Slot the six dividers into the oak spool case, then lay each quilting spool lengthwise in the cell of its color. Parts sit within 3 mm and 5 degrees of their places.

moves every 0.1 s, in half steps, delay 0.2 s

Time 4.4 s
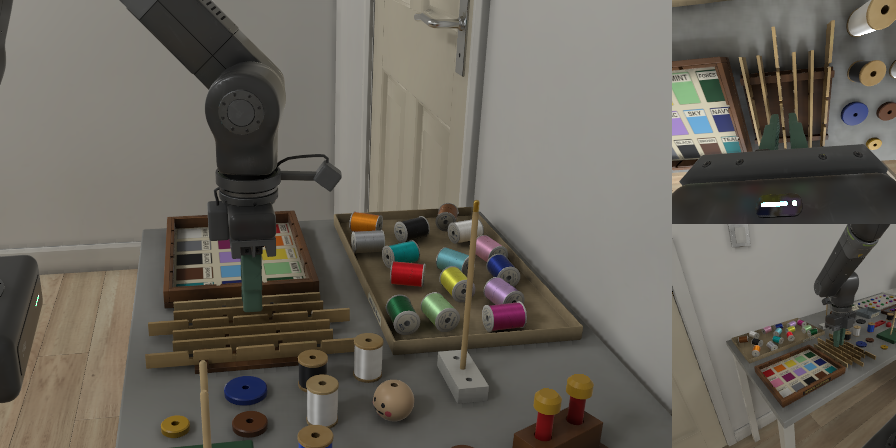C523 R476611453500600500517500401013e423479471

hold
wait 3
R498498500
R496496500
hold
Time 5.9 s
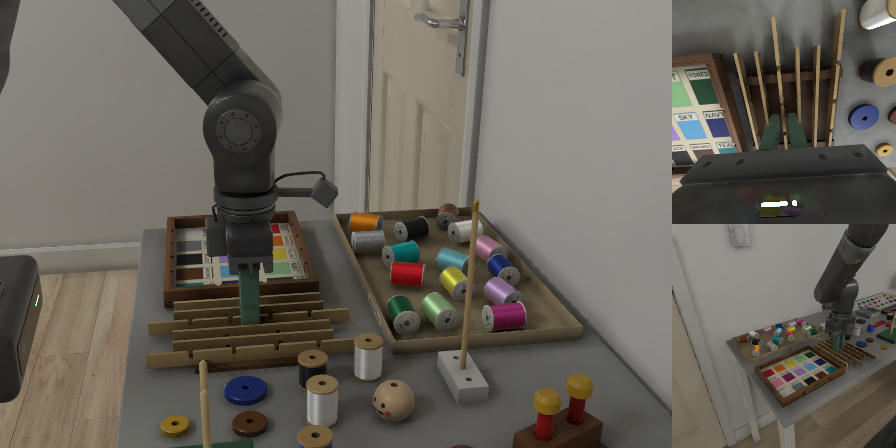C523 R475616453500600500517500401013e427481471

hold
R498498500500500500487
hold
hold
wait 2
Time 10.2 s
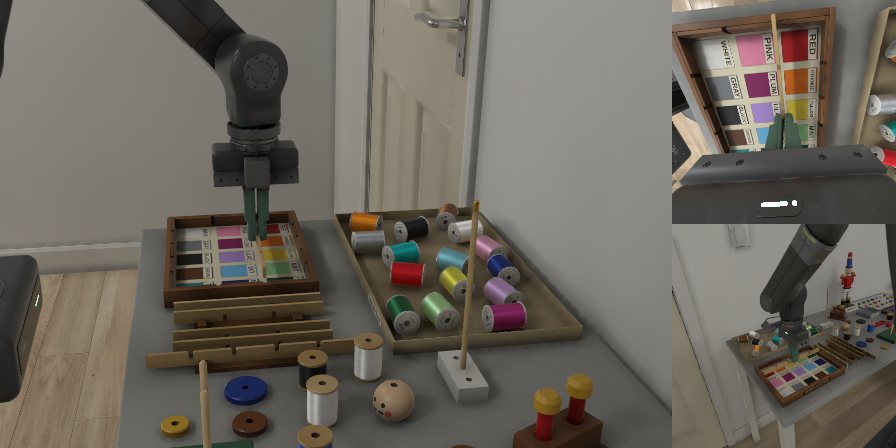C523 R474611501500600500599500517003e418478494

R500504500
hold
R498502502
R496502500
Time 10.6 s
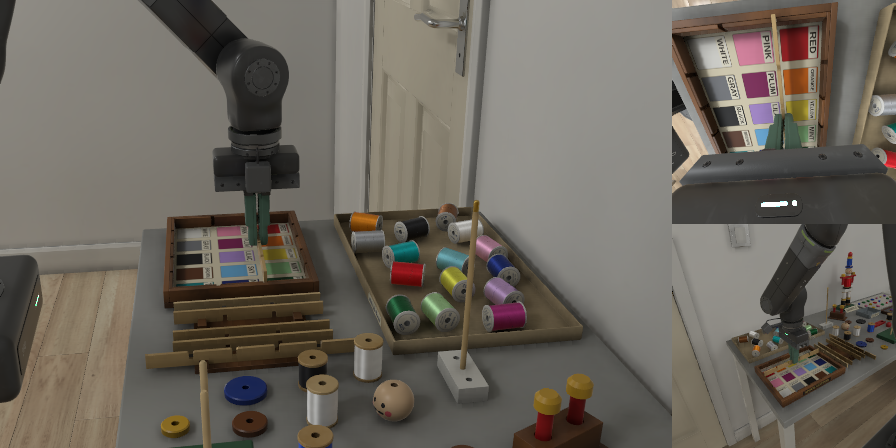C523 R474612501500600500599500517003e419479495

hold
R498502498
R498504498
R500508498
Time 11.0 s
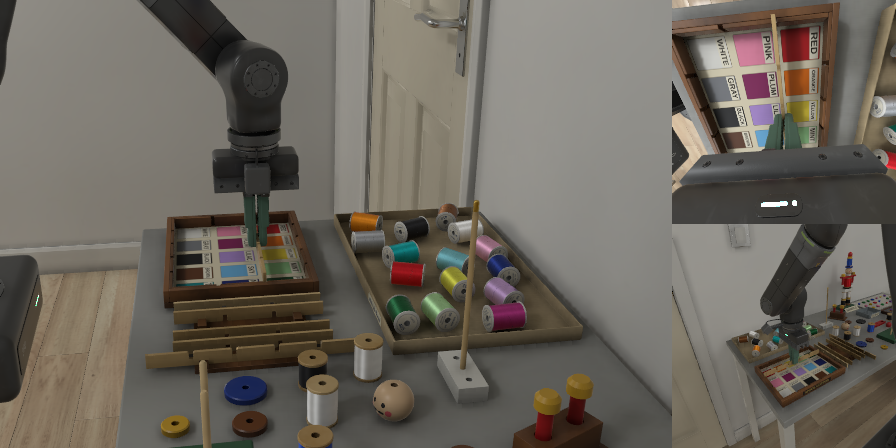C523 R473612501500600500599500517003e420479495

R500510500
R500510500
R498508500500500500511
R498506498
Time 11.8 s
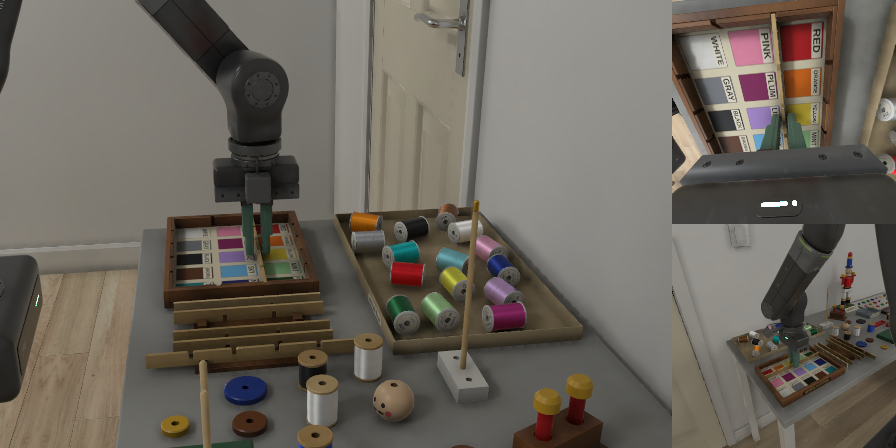C523 R474616501500600500599500517014e422480496

R498480500
R498462498500502500500
R501458480500514500500
R501468458500528500500
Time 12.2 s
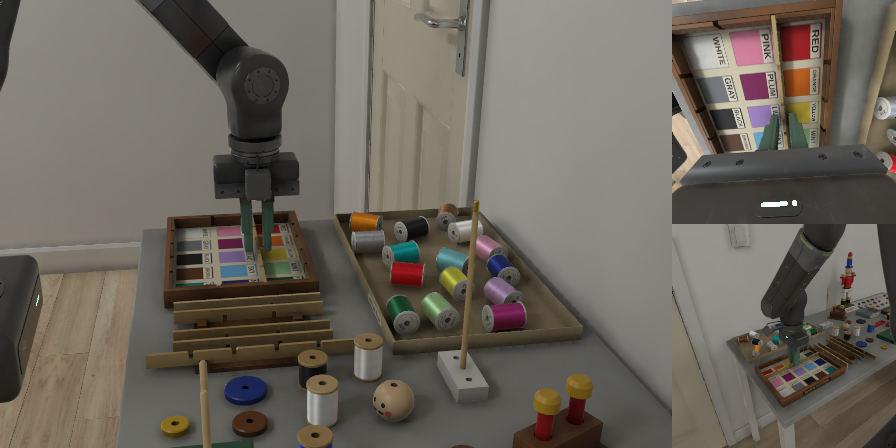C523 R474612501500600500599500516014e419479494

R504476434500544500500
R504482418500556500500
R505488410500562500500
R505492410500562500500
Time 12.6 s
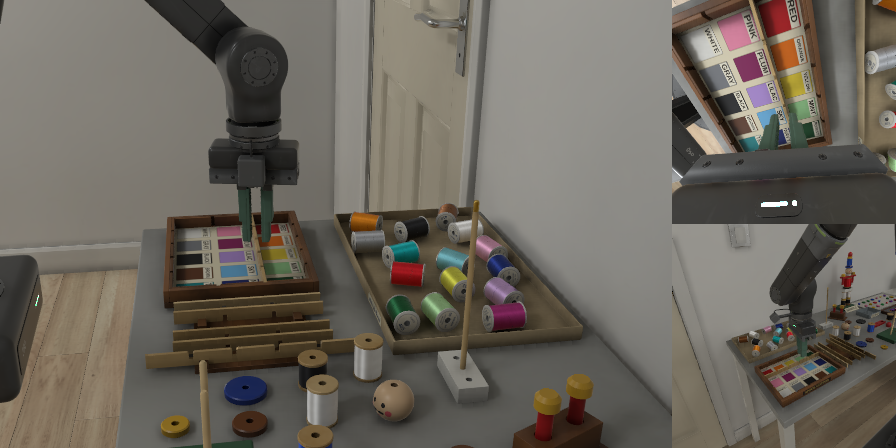C523 R475606488500600500599500486014e416476487

R505494412500562500500
R505496412498560500500
R505498410498560500500
R507500410498562500500
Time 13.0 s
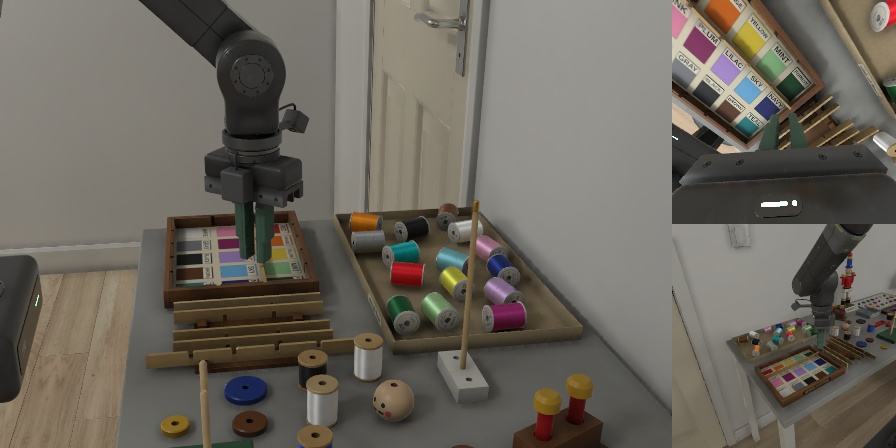C523 R476605469500600500582500443014e417476479

R507502412500562500500
R505504412500560500500
R504508414498558500500
R504510422498554500500
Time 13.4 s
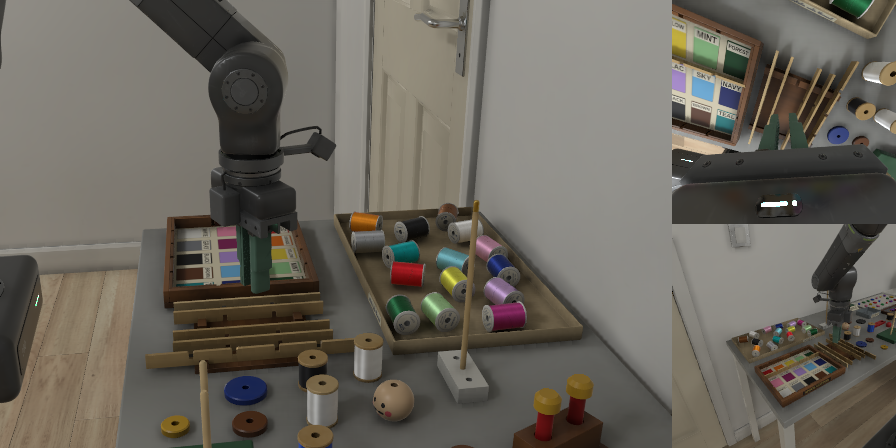C523 R477606450500600501548501412014e420477470

R502514442498542500500
R501516462500526500500
R501514482500512500500
R500510496
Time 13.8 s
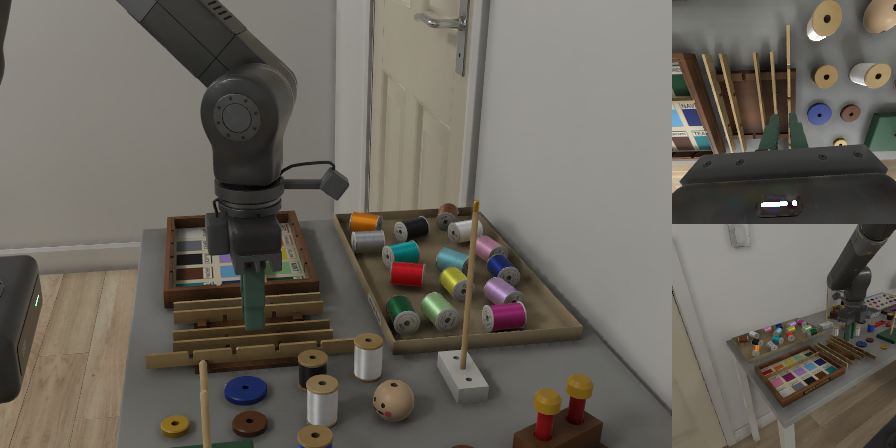C523 R478609437500600500519500402014e425480464

R500506502
R498504502
hold
hold
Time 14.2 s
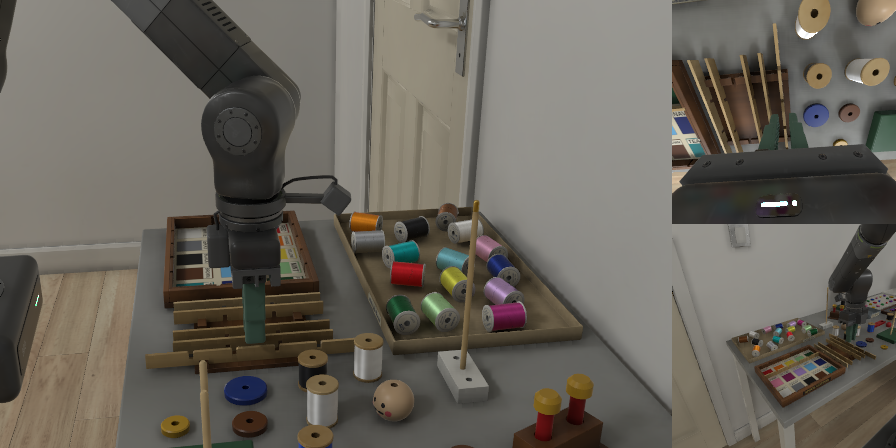C523 R478611436500600500517500401014e426481463

hold
R498514502
R498528502
R498530500
R498522500
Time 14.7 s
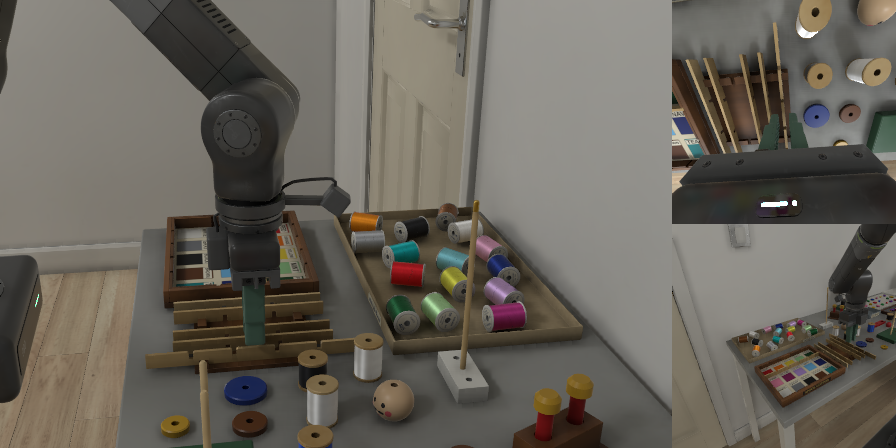C523 R478613436500600500517500401014e428482463

R498512500
hold
hold
R500498502498500500486
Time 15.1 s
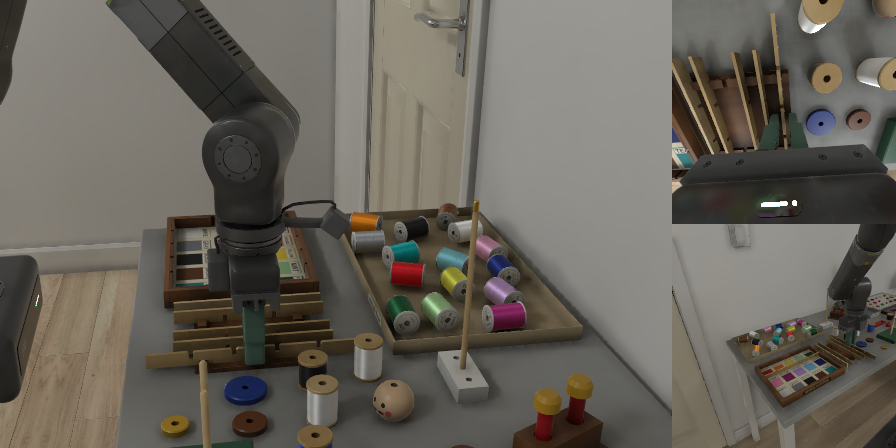C523 R478617436500600500517500401014e431483462

hold
hold
R498498500
hold
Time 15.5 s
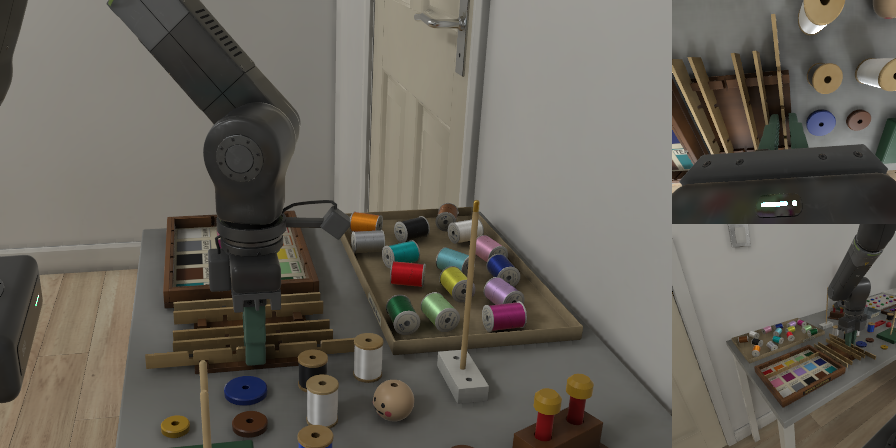C523 R478617436500600499517500401008e431484462

hold
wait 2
R498486500
R498472500
R498460502
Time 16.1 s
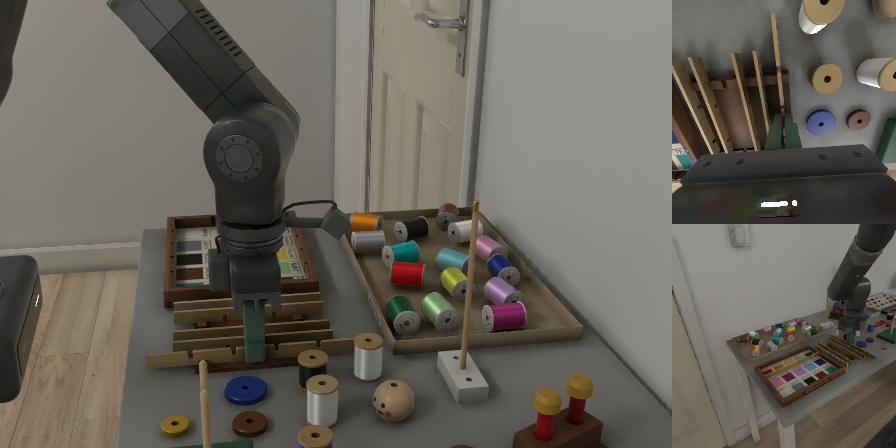C523 R478617436499600499517500401003e430483463

R498454504500498498500
R491458520500486500500
R485466542500472500500
R480476565500456500500
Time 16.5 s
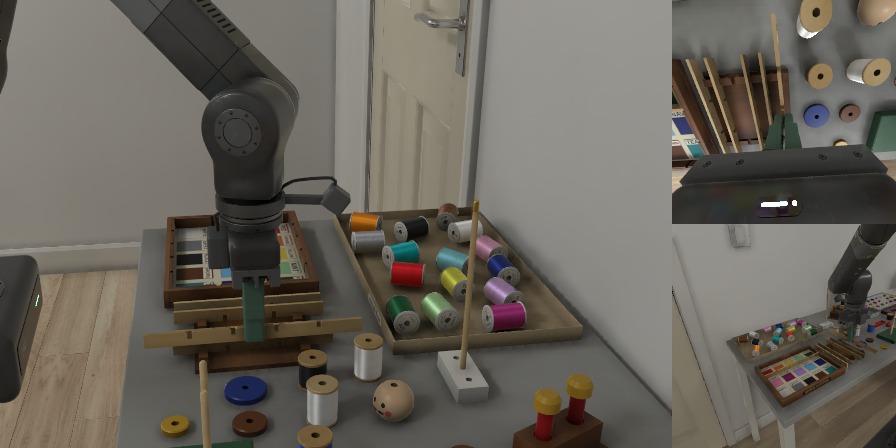C523 R478608437500600499519499402003e423479465

R476482579502444500500
R474490585502440500500
R471494587500438500500
R471496587500438500500
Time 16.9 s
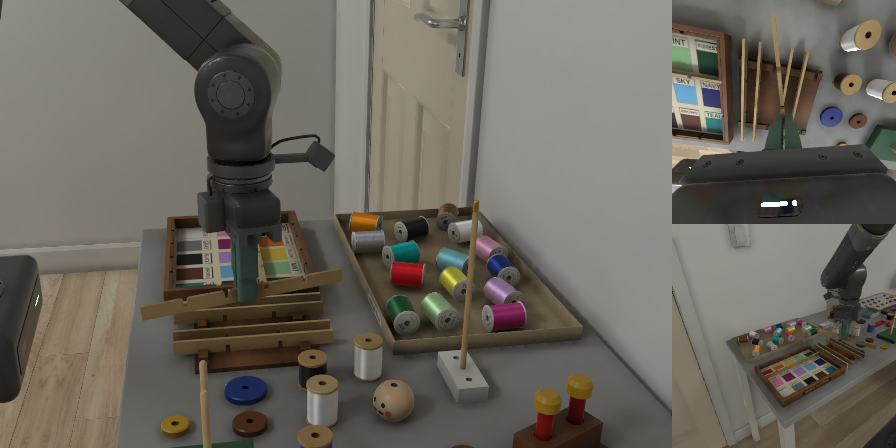C523 R474604451500600500551500414003e416475472

R471496587500438500500
R473500587502438500500
R473502587502438500500
R474504585502440502500
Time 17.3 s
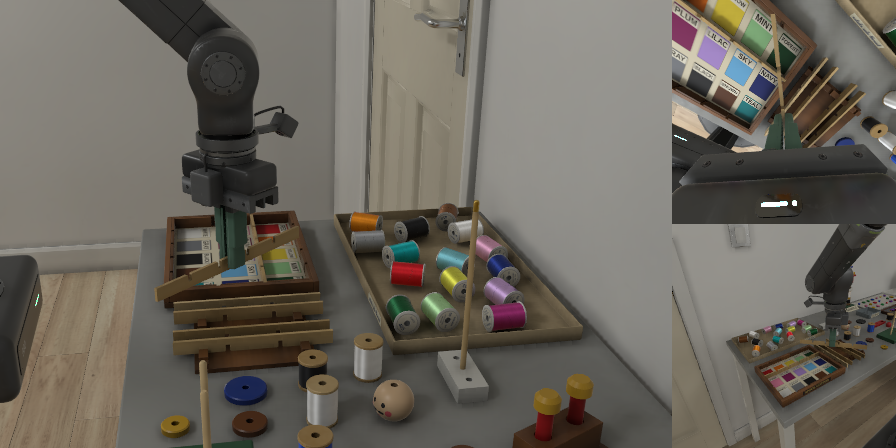C523 R468603470500600499585499447003e409473480

R474506585500440502500
R474512583500442500500
R476516577502446500500
R482520558502460500500
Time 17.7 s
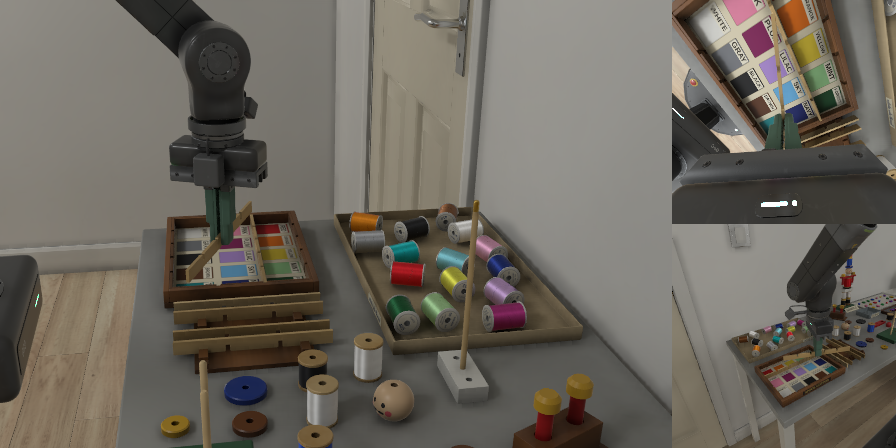C523 R463604488500600499599500489003e407472487

R489524536502474500500
R494520516502488500500
R498514504
R500510498500500500500
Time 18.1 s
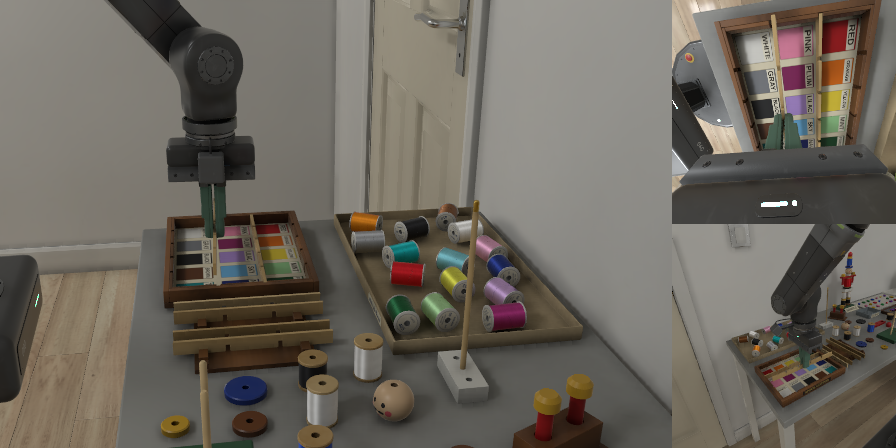C523 R459609499500600500599500516003e409474492

hold
hold
R498500500
hold
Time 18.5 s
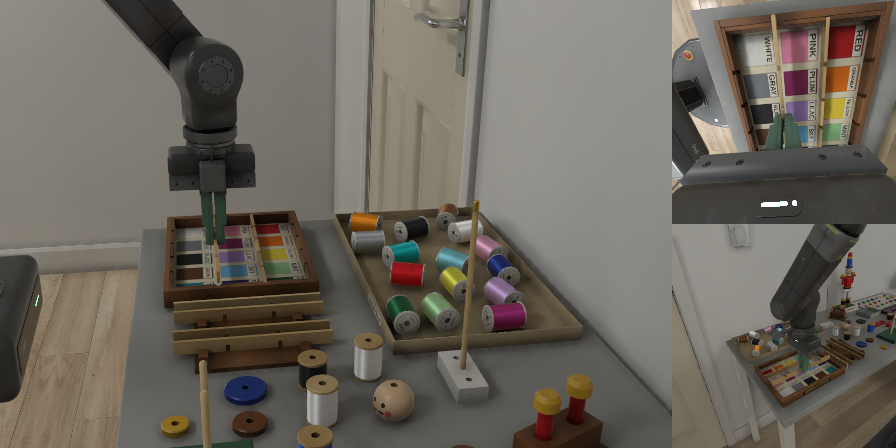C523 R459611499500600500599500517003e410474492

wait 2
R500502498
R500508496
R500508496
R500504500
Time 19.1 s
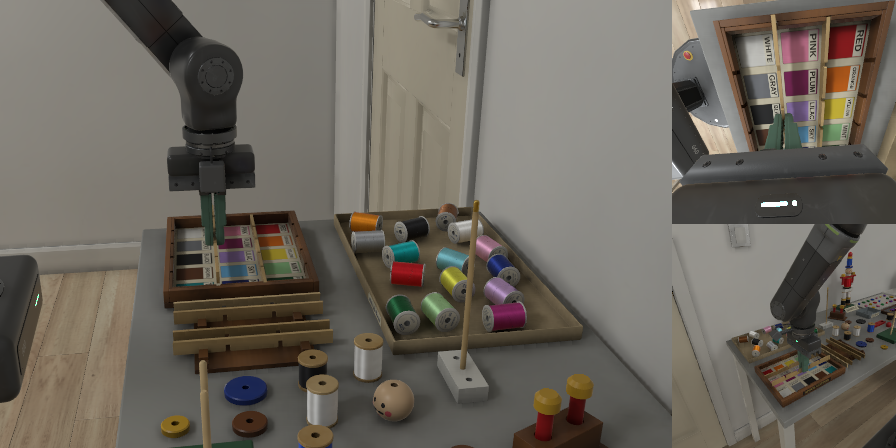C523 R459612499500600500599500517003e411475493

R500502502
R498502502
hold
R496502500
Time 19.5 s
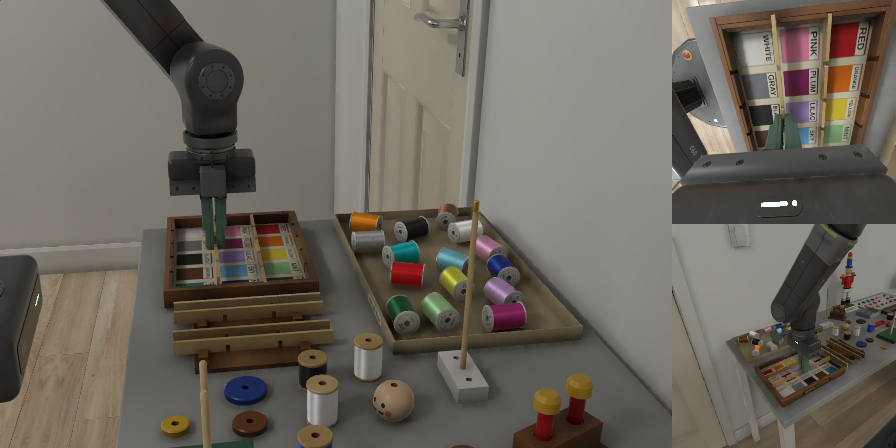C523 R459613499500600500599500517003e412475493

R496504498
R498506498
R500508498
R500510500
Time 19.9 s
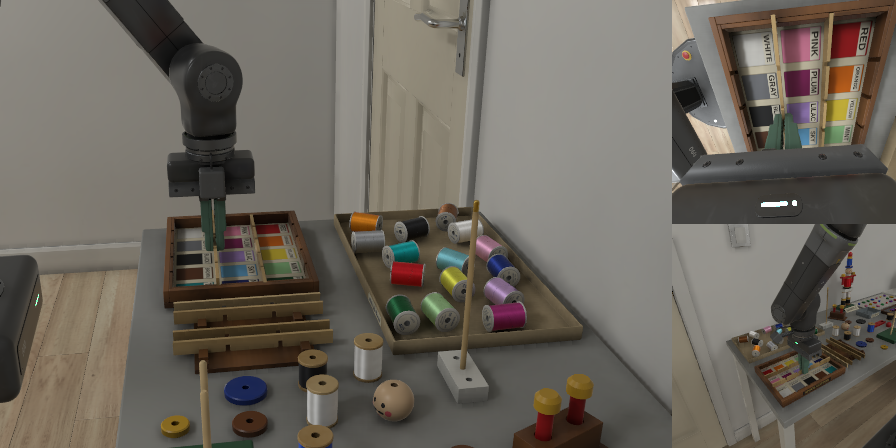C523 R459613499500600500599500517003e412475494

R500510500
R498508500500500500511
R498506500
hold
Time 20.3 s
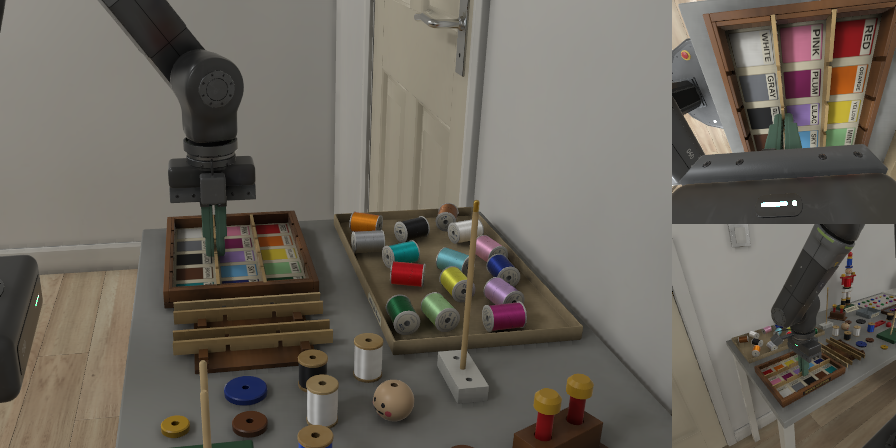C523 R459616499500600500599500517003e414476495

hold
hold
hold
R500490498
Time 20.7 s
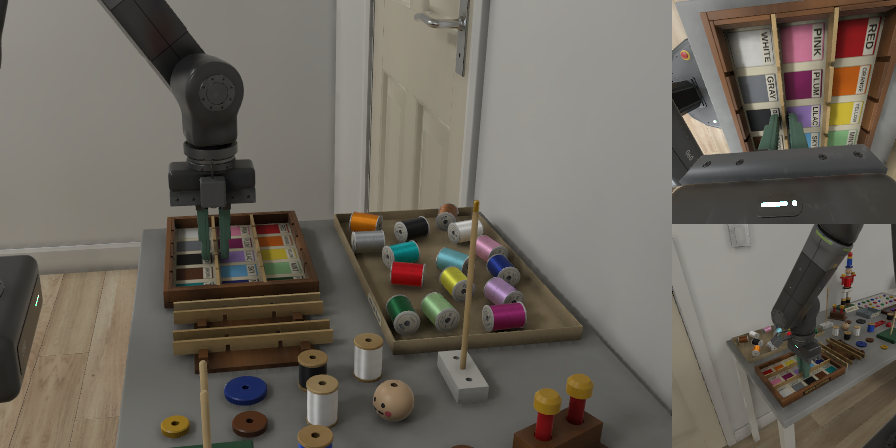C523 R459616499500600500599500517014e415477495

R500482498
R498474500
R500470498500502498500
R504468488500516498500
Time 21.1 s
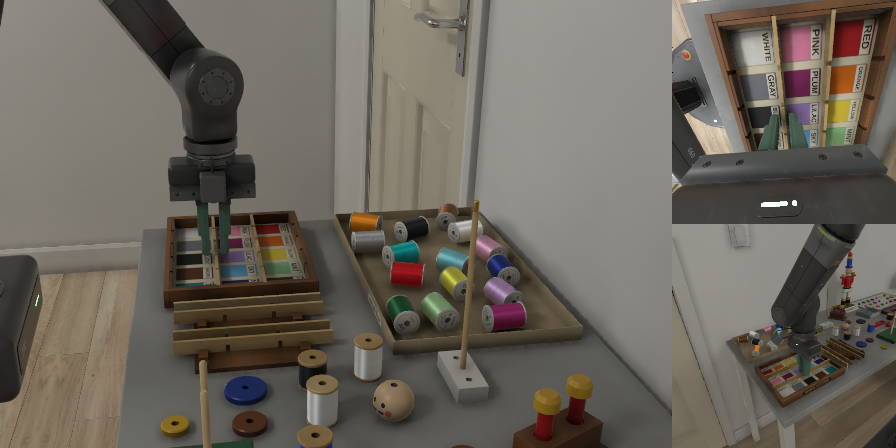C523 R459613499500600500599500517014e412475493

R509470476500530500500
R513476464500546500500
R515482456500556500500
R517488452500560500500
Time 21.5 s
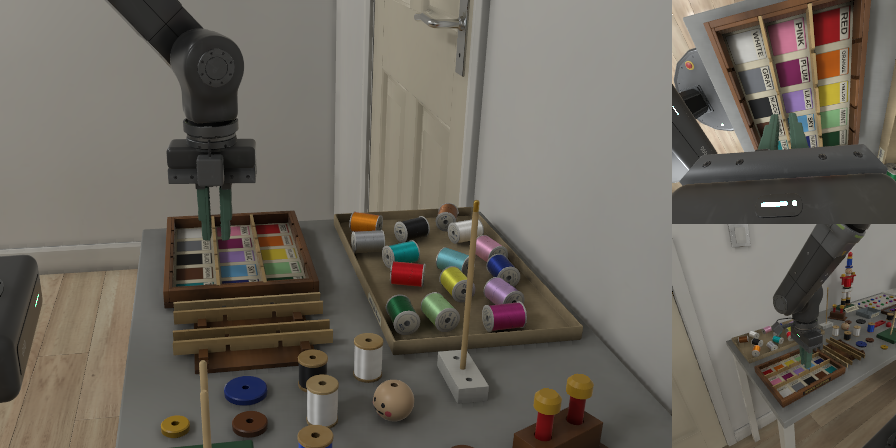C523 R461607495500600500600500496014e408473489

R519492453500560500500
R519494453500560500500
R517496452500562500500
R517498452500562500500
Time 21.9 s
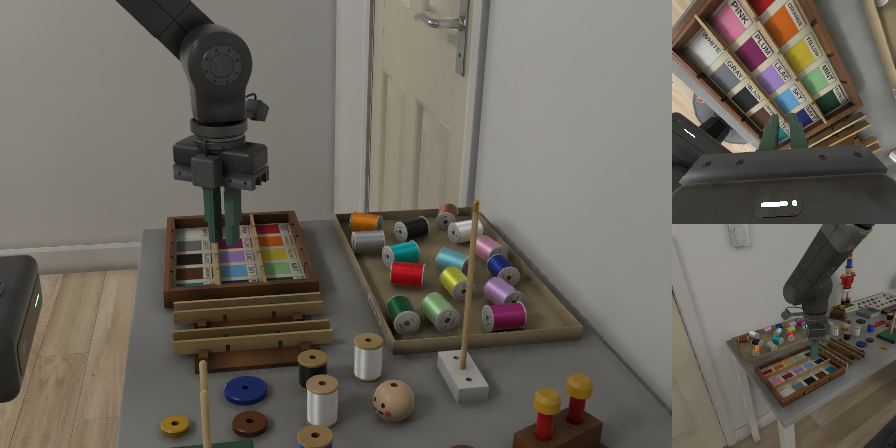C523 R465605485500600500588500453014e409473484

R517500452500560500500
R517502452498560500500
R517506454498560500500
R517508456500558500500
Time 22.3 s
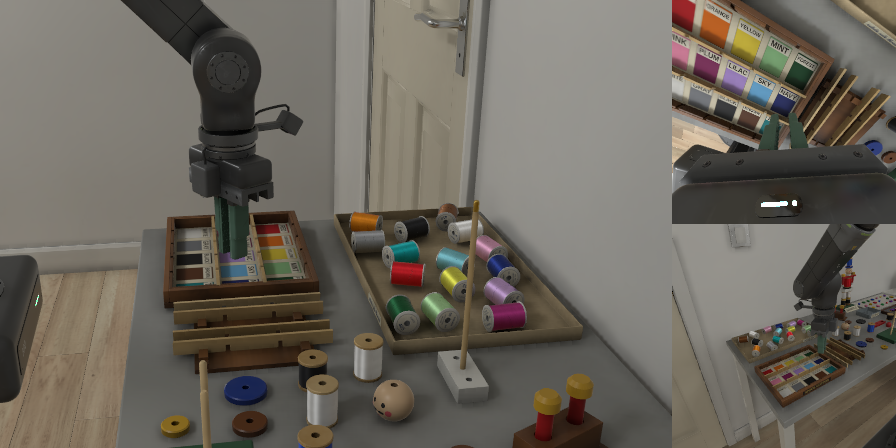C523 R469605474500600500558500418014e412474481

R517512458500554500500
R513514468500540500500
R507518478500526500500
R502514490498514498500
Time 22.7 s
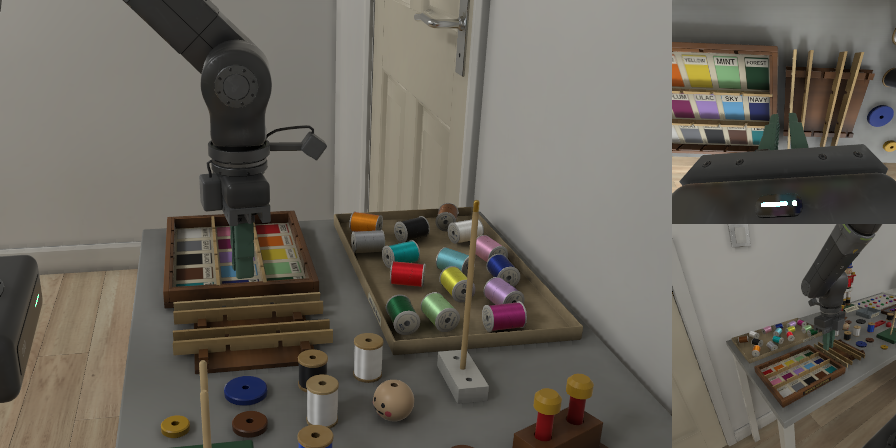C523 R473608466500600500523500403014e418476477

R500510498
R498506500500500500500
R498504500
hold
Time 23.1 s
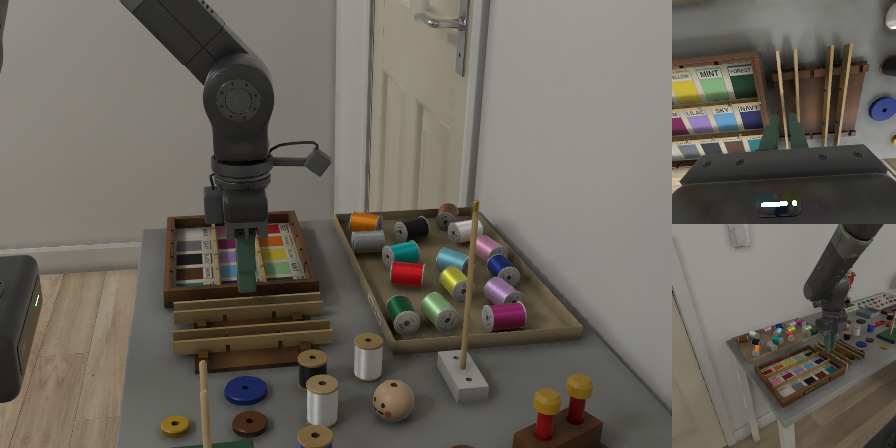C523 R473611464500600500516500401014e420477477

hold
hold
R500514500
R500528500
R500530500
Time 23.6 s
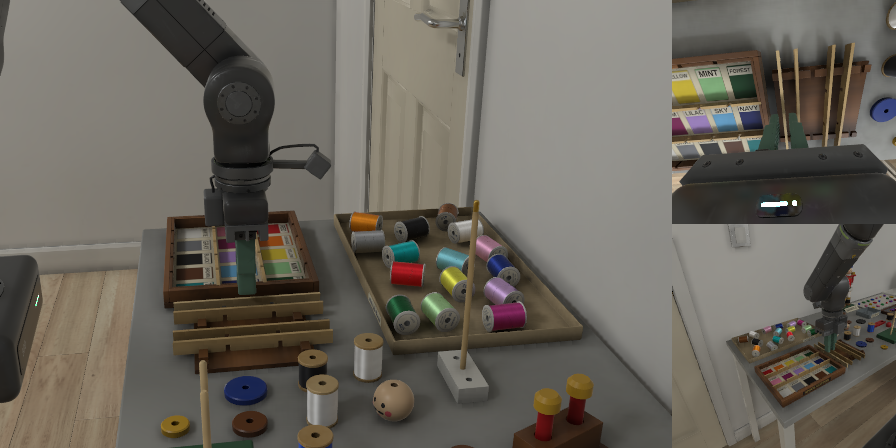C523 R474611464500600500517500401014e422478477

R498522500
R498512500
hold
hold
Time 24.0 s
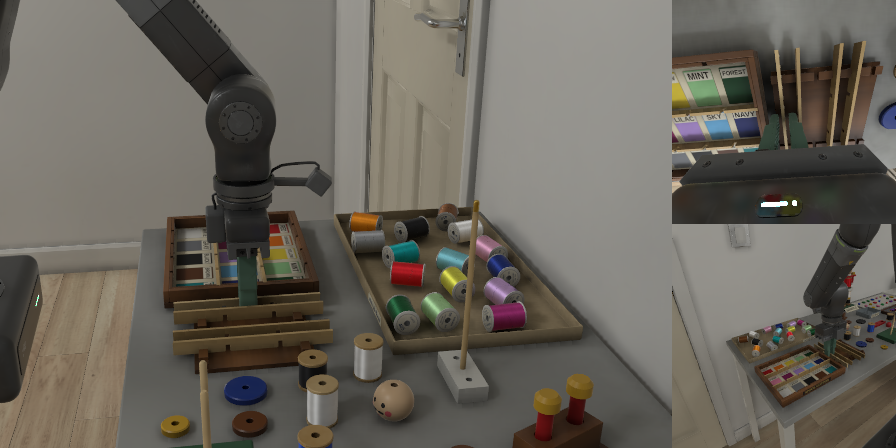C523 R474617464500600500517500401014e426480477

R500498500500500500486
hold
hold
hold
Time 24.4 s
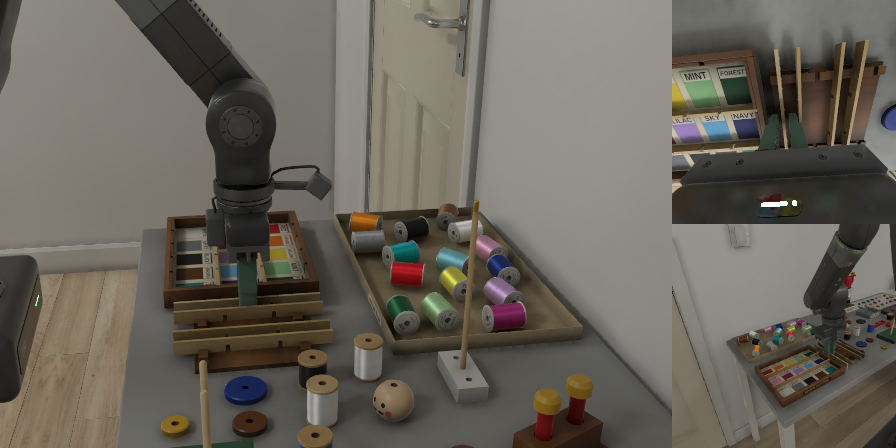C523 R474617464500600500517500401014e426480477

hold
hold
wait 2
R498486500
R498472500
